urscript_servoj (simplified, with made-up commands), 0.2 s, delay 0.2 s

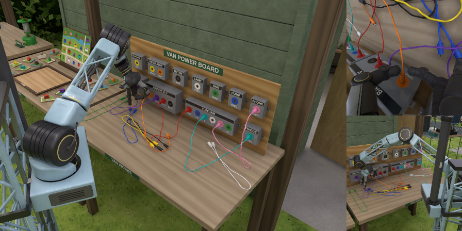R joints -46 60 31 75 -63 79 -26, 543 625 106, 45 -39 -80, -40 72 -57, 16, tips 0 -21 158, 30 125 157, 0 18 160, -30 124 158. Torso joints 534. Base. Camera 178 -888 985, 29 79 -54, 94 -34 1
servoj([-0.8104, 1.0510, 0.5400, 1.3017, -1.0992, 1.3783, -0.4589])
rq_move(229)
set_thumb([0.000, -0.021, 0.158])
set_index([0.030, 0.125, 0.157])
set_middle([0.000, 0.018, 0.160])
set_ring([-0.030, 0.124, 0.158])
set_torso([0.534])
set_base([0.000, 0.000, 0.0000])

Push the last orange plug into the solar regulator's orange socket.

servoj([-0.7930, 0.9013, 0.5878, 1.5399, -1.0588, 1.3714, -0.3442])
rq_move(215)
set_thumb([0.000, -0.025, 0.158])
set_index([0.030, 0.124, 0.157])
set_middle([0.000, 0.023, 0.160])
set_ring([-0.030, 0.124, 0.157])
set_base([0.000, 0.000, -0.0005])
